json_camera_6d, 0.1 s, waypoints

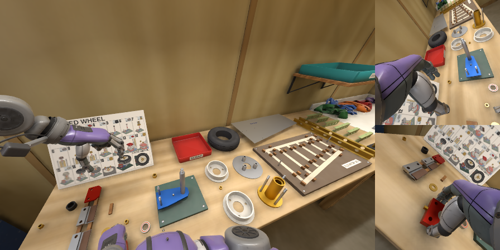R -213 392 382, 0 84 54, -50 -47 73, 59, tips 15 11 124, 23 85 125, 6 85 125, -10 40 60. L -256 111 392, 0 84 54, -72 38 -58, 69, tips 15 -4 124, 24 -89 125, 7 -89 126, -10 -40 66. Base. Head 1 33. Camera 1373, 0 -84 -54
{"right": {"position": [-0.213, 0.392, 0.382], "rotation": [-0.864, 0.277, -0.420, -0.504, -0.469, 0.725], "gripper": 0.059, "thumb": [0.015, 0.011, 0.124], "index": [0.023, 0.085, 0.125], "middle": [0.006, 0.085, 0.125], "ring": [-0.010, 0.040, 0.060]}, "left": {"position": [-0.256, 0.111, 0.392], "rotation": [0.692, 0.388, -0.609, -0.722, 0.375, -0.581], "gripper": 0.069, "thumb": [0.015, -0.004, 0.124], "index": [0.024, -0.089, 0.125], "middle": [0.007, -0.089, 0.126], "ring": [-0.010, -0.040, 0.066]}, "base": [0.000, 0.000, 0.000], "head": [0.020, 0.573]}

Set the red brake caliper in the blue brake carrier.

{"right": {"position": [-0.213, 0.384, 0.377], "rotation": [-0.859, 0.281, -0.428, -0.512, -0.467, 0.721], "gripper": 0.044, "thumb": [0.016, 0.034, 0.121], "index": [0.022, 0.073, 0.124], "middle": [0.006, 0.072, 0.123], "ring": [-0.010, 0.041, 0.058]}, "left": {"position": [-0.256, 0.111, 0.392], "rotation": [0.694, 0.387, -0.607, -0.720, 0.372, -0.586], "gripper": 0.069, "thumb": [0.015, -0.004, 0.124], "index": [0.024, -0.088, 0.125], "middle": [0.007, -0.090, 0.126], "ring": [-0.010, -0.040, 0.066]}, "base": [-0.001, 0.000, 0.000], "head": [0.022, 0.570]}
